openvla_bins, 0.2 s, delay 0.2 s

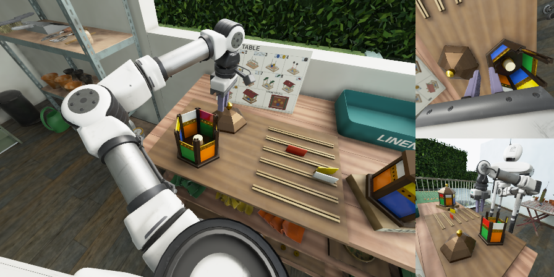R 54 -119 597, 0 66 75, -48 66 -58, 20. Base. Camera 577, 0 -66 -75

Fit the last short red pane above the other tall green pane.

166 135 123 126 127 125 47 128 128 128
